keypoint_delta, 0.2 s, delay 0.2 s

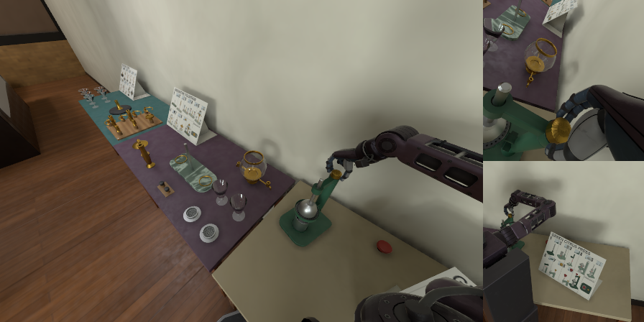R 320 421 389, 4 100 -9, -38 10 92, 35, tips 12 15 104, 20 63 105, 5 63 105, -8 34 55, -17 32 49. Base. Head -14 43. Camera 713, 0 68 73, 100 0 0

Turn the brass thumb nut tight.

R494499495535500544484499482t500500500i500499500m500499500r500500500l500501501 B500500500
